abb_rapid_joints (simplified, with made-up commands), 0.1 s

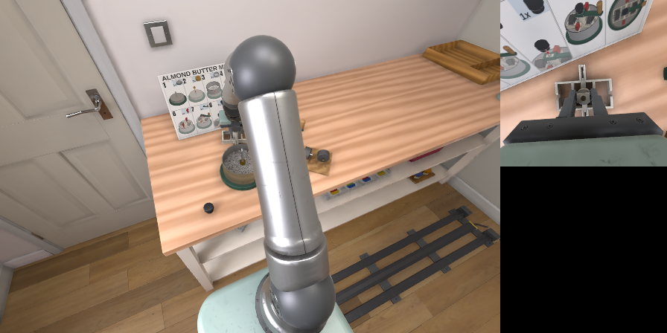R joints 4 34 -5 99 -3 27 13, 644 -95 37, 33 -11 -94, -31 -95 0, 27. Torso joints 469. Camera 3 120 628, 58 -25 -77, -40 -92 0
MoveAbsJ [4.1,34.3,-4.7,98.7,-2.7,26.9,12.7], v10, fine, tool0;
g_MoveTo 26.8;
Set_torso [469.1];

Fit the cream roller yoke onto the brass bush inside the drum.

MoveAbsJ [4.1,33.8,-4.7,98.6,-2.7,27.6,12.6], v20, fine, tool0;
g_MoveTo 16.8;
